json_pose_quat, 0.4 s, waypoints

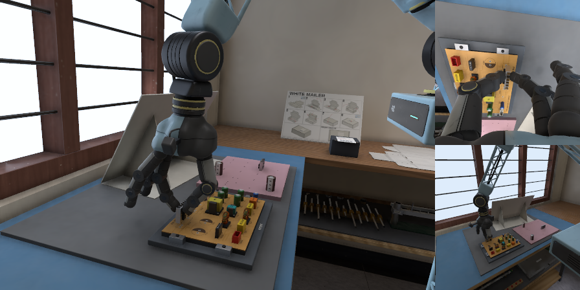R 585 348 84, 5 -1 -100, 99 10 5, 5, tips 0 -15 176, 30 95 176, 0 13 178, -30 95 177. Base. Camera 346 827 330, 33 -92 -23, -94 -35 6
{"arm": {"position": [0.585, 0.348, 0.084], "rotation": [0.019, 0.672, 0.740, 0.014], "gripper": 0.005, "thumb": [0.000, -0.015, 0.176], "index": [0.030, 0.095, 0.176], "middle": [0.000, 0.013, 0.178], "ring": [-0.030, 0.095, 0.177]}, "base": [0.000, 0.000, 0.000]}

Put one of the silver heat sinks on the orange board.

{"arm": {"position": [0.584, 0.349, 0.079], "gripper": 0.000, "thumb": [0.000, -0.009, 0.174], "middle": [0.000, 0.005, 0.175]}}
